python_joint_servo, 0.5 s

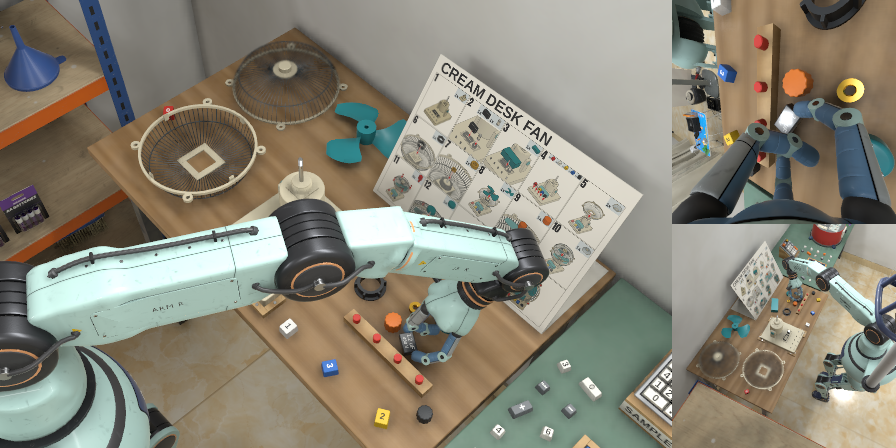R joints 27 76 38 7 96 3, 463 -234 25, -51 33 -80, 67 -43 -60, 39, tips 0 28 103, 20 10 144, -28 15 146. Torso joints 278. Base. Camera -18 -579 1168, 39 43 -81, 74 -67 0
arm.servo_j([0.466, 1.328, 0.664, 0.115, 1.674, 0.058])
arm.gripper.move(0.039)
arm.move_thumb(0.000, 0.028, 0.103)
arm.move_index(0.020, 0.010, 0.144)
arm.move_middle(-0.028, 0.015, 0.146)
torso.move(0.278)
base.move(0.000, 0.000, 0.000)

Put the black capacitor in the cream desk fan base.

arm.servo_j([0.466, 1.295, 0.709, 0.113, 1.654, 0.057])
arm.gripper.move(0.024)
arm.move_thumb(0.000, 0.029, 0.102)
arm.move_index(0.015, 0.010, 0.143)
arm.move_middle(-0.022, 0.013, 0.144)
